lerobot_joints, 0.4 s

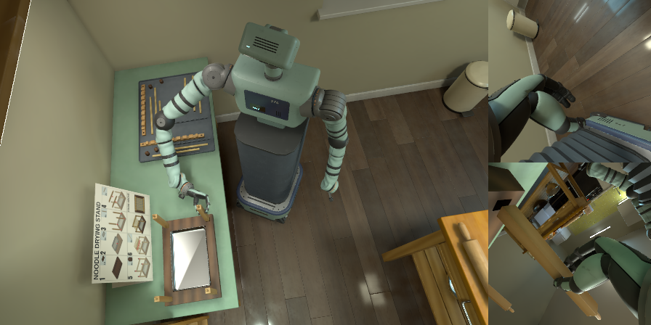R joints 49 49 -88 69 -132 -64 135, 508 -141 959, 81 58 8, -57 82 -6, 16, tips 14 21 105, 18 50 106, 3 49 109. L joints -12 16 -10 46 38 -68 148, 40 354 555, 5 -40 -92, 79 -55 28, 30, tips 13 -18 104, 17 -61 105, 3 -60 105. Torso joints 370. Base. Camera 754 249 2300, -36 -21 -91, -38 92 -6
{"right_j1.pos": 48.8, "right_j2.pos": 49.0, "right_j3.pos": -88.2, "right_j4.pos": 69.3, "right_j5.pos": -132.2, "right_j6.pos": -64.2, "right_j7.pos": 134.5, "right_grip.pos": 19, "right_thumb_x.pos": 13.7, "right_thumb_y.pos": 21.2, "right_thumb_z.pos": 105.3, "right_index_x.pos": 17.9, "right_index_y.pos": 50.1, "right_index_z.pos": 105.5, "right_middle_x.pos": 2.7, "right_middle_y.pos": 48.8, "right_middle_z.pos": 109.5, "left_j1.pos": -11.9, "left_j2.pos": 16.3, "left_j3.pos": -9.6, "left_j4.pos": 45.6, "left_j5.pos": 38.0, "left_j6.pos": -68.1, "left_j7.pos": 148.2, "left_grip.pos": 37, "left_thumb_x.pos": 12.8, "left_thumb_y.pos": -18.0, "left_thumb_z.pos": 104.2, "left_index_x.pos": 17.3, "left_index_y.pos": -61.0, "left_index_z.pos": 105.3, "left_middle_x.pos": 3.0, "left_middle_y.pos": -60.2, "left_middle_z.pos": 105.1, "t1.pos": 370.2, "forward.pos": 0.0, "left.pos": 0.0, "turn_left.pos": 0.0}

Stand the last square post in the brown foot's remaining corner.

{"right_j1.pos": 47.7, "right_j2.pos": 46.6, "right_j3.pos": -88.4, "right_j4.pos": 65.1, "right_j5.pos": -131.9, "right_j6.pos": -66.7, "right_j7.pos": 135.3, "right_grip.pos": 1, "right_thumb_x.pos": 13.7, "right_thumb_y.pos": 30.3, "right_thumb_z.pos": 103.9, "right_index_x.pos": 17.6, "right_index_y.pos": 45.9, "right_index_z.pos": 104.2, "right_middle_x.pos": 3.2, "right_middle_y.pos": 43.3, "right_middle_z.pos": 107.5, "left_j1.pos": -11.9, "left_j2.pos": 16.3, "left_j3.pos": -9.6, "left_j4.pos": 45.6, "left_j5.pos": 38.0, "left_j6.pos": -68.1, "left_j7.pos": 148.2, "left_grip.pos": 37, "left_thumb_x.pos": 13.0, "left_thumb_y.pos": -18.4, "left_thumb_z.pos": 104.2, "left_index_x.pos": 17.2, "left_index_y.pos": -61.0, "left_index_z.pos": 105.3, "left_middle_x.pos": 3.0, "left_middle_y.pos": -60.2, "left_middle_z.pos": 105.1, "t1.pos": 370.2, "forward.pos": 0.1, "left.pos": 0.0, "turn_left.pos": 0.0}
